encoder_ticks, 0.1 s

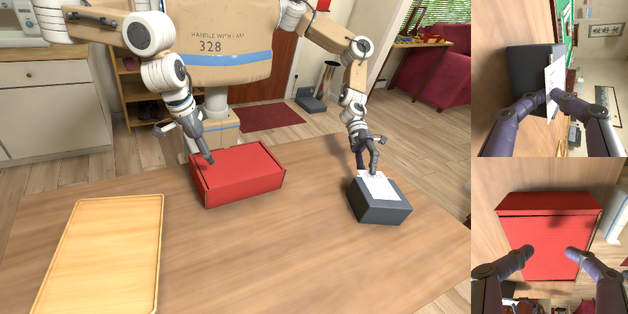R joints 98 36 -93 91 -71 17 -30, 439 -181 952, 1 38 -93, -100 4 1, 39, tips 0 -28 146, 0 28 146. L joints 67 51 -107 86 22 -12 -99, 602 278 896, 87 -38 -31, 29 -12 95, 0, tips 0 9 146, 0 -6 146. Torso joints 493. Base. Camera 908 -340 1353, -68 36 -64, 39 92 9
3161,2461,986,3080,1238,2242,1711,39,0,-28,146,0,28,146,2807,2632,826,3026,2299,1907,918,0,0,9,146,0,-6,146,493,0,0,2048

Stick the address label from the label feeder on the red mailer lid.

3161,2462,987,3082,1238,2242,1712,40,0,-28,146,0,27,146,2830,2666,830,3080,2278,1890,914,0,0,2,144,0,1,143,493,0,0,2048
